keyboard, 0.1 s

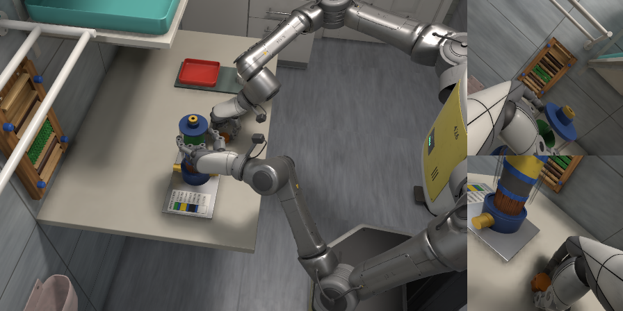R -1 1016 877, 0 100 0, -100 0 3, 18, tips 15 27 135, 16 74 136, 7 48 68, -11 46 60. L -73 838 723, -38 20 90, 92 0 39, 44, tips 12 -10 134, 17 -92 135, 7 -48 68, -11 -47 60. Camera 1033, 2 79 62, 100 -3 0

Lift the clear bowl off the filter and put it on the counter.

R> thumb 0 -2 0 index 0 2 0 L> r16 x15
